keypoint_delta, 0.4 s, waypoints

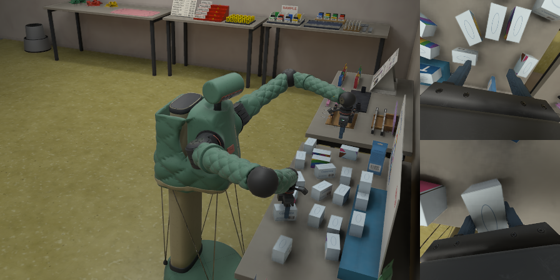R 390 1299 1758, 0 100 0, 7 0 -100, 54. L 769 1086 2224, 0 100 0, 39 0 92, 79. Base. Camera 1334, 0 46 89, 100 -1 0

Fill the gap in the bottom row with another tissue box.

R511470501496499495504499505 L482518466486500505511500496 B500500500
